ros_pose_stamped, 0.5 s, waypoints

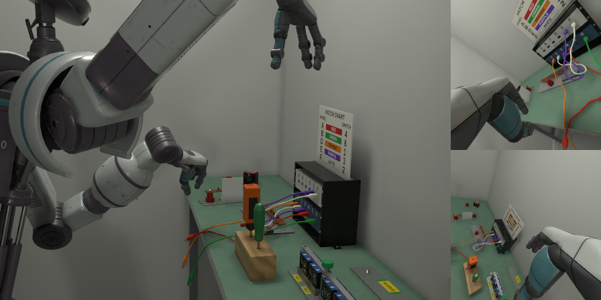R 500 -334 1457, 0 0 -100, 100 0 0, 119, tips 21 -14 152, 30 130 154, 6 130 155. L 601 123 1042, 27 34 -90, -95 -2 -30, 11, tips 21 -36 153, 23 -80 155, 8 -55 93. Base. Camera -442 -1000 1470, 72 67 -19, 69 -73 2
right_pose: {position: {x: 0.5000, y: -0.3337, z: 1.4566}, orientation: {x: -0.707, y: -0.707, z: 0.001, w: 0.000}}
right_gripper: {position: 0.1190}
right_thumb: {thumb_x: 0.0213, thumb_y: -0.0136, thumb_z: 0.1519}
right_index: {index_x: 0.0300, index_y: 0.1296, index_z: 0.1536}
right_middle: {middle_x: 0.0057, middle_y: 0.1303, middle_z: 0.1545}
left_pose: {position: {x: 0.6007, y: 0.1231, z: 1.0420}, orientation: {x: -0.715, y: 0.661, z: 0.017, w: 0.225}}
left_gripper: {position: 0.0108}
left_thumb: {thumb_x: 0.0211, thumb_y: -0.0361, thumb_z: 0.1534}
left_index: {index_x: 0.0231, index_y: -0.0798, index_z: 0.1552}
left_middle: {middle_x: 0.0084, middle_y: -0.0548, middle_z: 0.0930}
base: {forward: 0.0000, left: 0.0000, turn_left: 0.000}

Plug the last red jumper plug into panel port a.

right_pose: {position: {x: 0.5001, y: -0.3337, z: 1.4565}, orientation: {x: -0.707, y: -0.707, z: 0.001, w: 0.000}}
left_pose: {position: {x: 0.5870, y: 0.1520, z: 0.9253}, orientation: {x: -0.874, y: 0.446, z: -0.001, w: 0.194}}
left_gripper: {position: 0.0110}
left_thumb: {thumb_x: 0.0212, thumb_y: -0.0360, thumb_z: 0.1534}
left_index: {index_x: 0.0228, index_y: -0.0801, index_z: 0.1552}
base: {forward: 0.0001, left: 0.0001, turn_left: 0.000}
